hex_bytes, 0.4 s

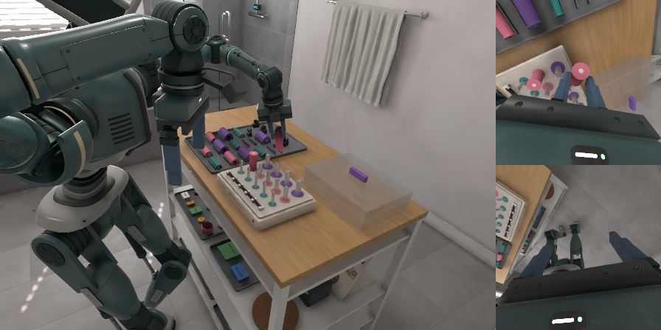R -89 283 463, 0 100 0, -18 0 -98, 110. L 129 495 990, 22 97 10, 97 -22 -8, 28. Base. Camera 662, 2 53 85, 100 -5 0

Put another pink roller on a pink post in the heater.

8008008008008008000004D96B26CC7F7AFDA55FFF800800800
